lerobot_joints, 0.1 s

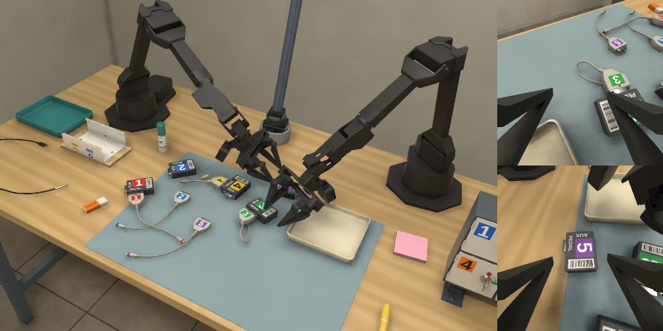R joints 66 27 95 -137 -24 -60, 242 71 57, 0 67 -74, 100 2 1, 66. L joints 48 12 122 -87 6 -91, 395 124 57, 55 -47 -70, -68 -73 -4, 66. Camera 1156 304 828, -74 -25 -62, -35 94 4
{"right_j1.pos": 65.7, "right_j2.pos": 27.0, "right_j3.pos": 95.0, "right_j4.pos": -137.3, "right_j5.pos": -24.4, "right_j6.pos": -59.6, "right_grip.pos": 100, "left_j1.pos": 48.4, "left_j2.pos": 11.9, "left_j3.pos": 122.0, "left_j4.pos": -87.1, "left_j5.pos": 5.7, "left_j6.pos": -90.7, "left_grip.pos": 100}

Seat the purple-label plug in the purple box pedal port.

{"right_j1.pos": 65.7, "right_j2.pos": 27.0, "right_j3.pos": 95.0, "right_j4.pos": -137.3, "right_j5.pos": -24.4, "right_j6.pos": -59.6, "right_grip.pos": 99, "left_j1.pos": 49.5, "left_j2.pos": 15.0, "left_j3.pos": 116.2, "left_j4.pos": -64.3, "left_j5.pos": 12.5, "left_j6.pos": -107.9, "left_grip.pos": 100}
